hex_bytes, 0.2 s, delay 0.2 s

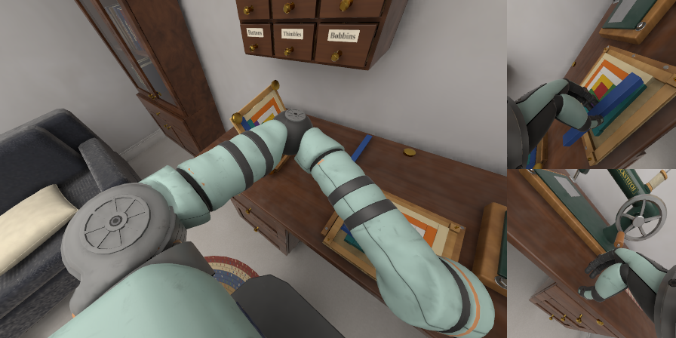R 538 443 -295, 0 100 0, 67 0 74, 24, tips 12 21 104, 20 58 105, 5 58 105. L 216 439 91, -8 99 7, -68 0 -73, 15, tips 11 -25 104, 20 -52 105, 5 -53 105. Base. Head 43 41. Camera 521, -13 77 63, 99 16 0

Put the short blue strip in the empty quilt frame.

800800800800800800B2180080080080080080080080080082181683D8027EA7FBFE1800800800800800800800800800800800800800800
